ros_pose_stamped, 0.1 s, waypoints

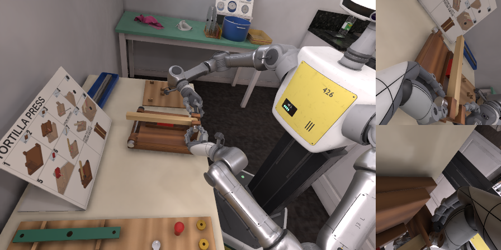R 417 -251 102, 26 97 -2, -83 21 -52, 20, tips 16 33 133, 26 67 134, 7 72 137, -11 46 60. L 450 -148 108, -30 -95 -9, -79 20 58, 16, tips 16 -34 134, 25 -66 134, 6 -68 135, -12 -47 60. Base. Camera 751 352 663, -34 -65 -68, -93 33 15
right_pose: {position: {x: 0.4170, y: -0.2511, z: 0.1017}, orientation: {x: -0.570, y: 0.428, z: 0.263, w: 0.650}}
right_gripper: {position: 0.0202}
right_thumb: {thumb_x: 0.0158, thumb_y: 0.0331, thumb_z: 0.1333}
right_index: {index_x: 0.0257, index_y: 0.0668, index_z: 0.1343}
right_middle: {middle_x: 0.0071, middle_y: 0.0722, middle_z: 0.1366}
right_ring: {ring_x: -0.0108, ring_y: 0.0463, ring_z: 0.0600}
left_pose: {position: {x: 0.4498, y: -0.1476, z: 0.1075}, orientation: {x: 0.596, y: -0.433, z: 0.213, w: 0.642}}
left_gripper: {position: 0.0165}
left_thumb: {thumb_x: 0.0159, thumb_y: -0.0341, thumb_z: 0.1340}
left_index: {index_x: 0.0250, index_y: -0.0657, index_z: 0.1342}
left_middle: {middle_x: 0.0062, middle_y: -0.0678, middle_z: 0.1354}
left_ring: {ring_x: -0.0115, ring_y: -0.0470, ring_z: 0.0603}
base: {forward: 0.0000, left: 0.0000, turn_left: 0.000}

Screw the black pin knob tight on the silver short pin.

right_pose: {position: {x: 0.4162, y: -0.2499, z: 0.1048}, orientation: {x: -0.534, y: 0.459, z: 0.309, w: 0.639}}
right_gripper: {position: 0.0052}
right_thumb: {thumb_x: 0.0157, thumb_y: 0.0459, thumb_z: 0.1298}
right_index: {index_x: 0.0245, index_y: 0.0623, index_z: 0.1331}
right_middle: {middle_x: 0.0062, middle_y: 0.0572, middle_z: 0.1306}
right_ring: {ring_x: -0.0108, ring_y: 0.0458, ring_z: 0.0603}
left_pose: {position: {x: 0.4488, y: -0.1473, z: 0.1056}, orientation: {x: 0.568, y: -0.465, z: 0.256, w: 0.630}}
left_gripper: {position: 0.0007}
left_thumb: {thumb_x: 0.0119, thumb_y: -0.0552, thumb_z: 0.1265}
left_index: {index_x: 0.0242, index_y: -0.0614, index_z: 0.1327}
left_middle: {middle_x: 0.0063, middle_y: -0.0571, middle_z: 0.1308}
left_ring: {ring_x: -0.0116, ring_y: -0.0470, ring_z: 0.0603}
base: {forward: -0.0002, left: -0.0001, turn_left: 0.000}
